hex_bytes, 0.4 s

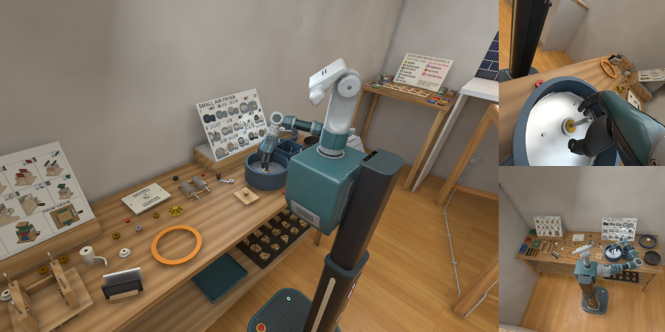R 127 719 1108, -3 100 0, -41 -1 -91, 54, tips 15 11 125, 24 80 126, 6 80 126, -10 41 64, -22 40 58. Base. Camera 815, 3 55 83, 100 -5 0

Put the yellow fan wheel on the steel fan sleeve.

7F38064A98008008007628008008008008008008008008008017F4819800800800800800800
